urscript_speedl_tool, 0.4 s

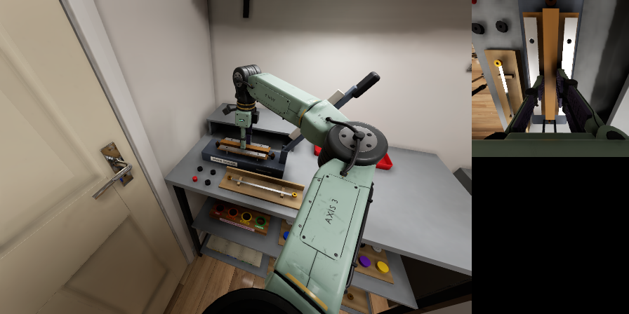R 34 401 570, 0 100 0, 33 0 94, 21. Base. Head 13 40. Camera 508, 0 64 77, 100 0 0

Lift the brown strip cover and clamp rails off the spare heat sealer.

speedl(in_tool([-0.001, 0.001, -0.016, 0.00, 0.00, 0.00]), a=5)
rq_move(222)
set_base([0.000, 0.000, 0.000])
set_head([0.00, 0.00])
